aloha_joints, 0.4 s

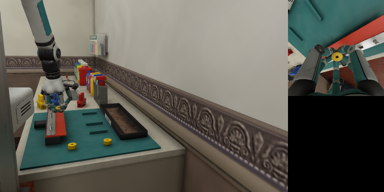R joints 13 24 126 -2 16 -113, 521 -105 114, 23 -6 -97, -19 98 -11, 24, tips 0 -19 146, 21 -6 146, 13 18 146, -11 16 146, -16 -5 145. Torso joints 739. Camera -502 -309 411, 96 -17 -23, -17 -99 3
[0.222, 0.423, 2.205, -0.031, 0.275, -1.971, 0.15, 0.000, -0.019, 0.146, 0.021, -0.006, 0.146, 0.013, 0.018, 0.146, -0.011, 0.016, 0.146, -0.016, -0.005, 0.145, 0.739]

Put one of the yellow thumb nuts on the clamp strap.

[0.148, 0.538, 2.013, -0.002, 0.514, -2.664, 0.06, 0.000, 0.005, 0.130, -0.015, 0.004, 0.120, -0.007, -0.013, 0.120, 0.009, -0.012, 0.122, 0.012, 0.006, 0.123, 0.739]
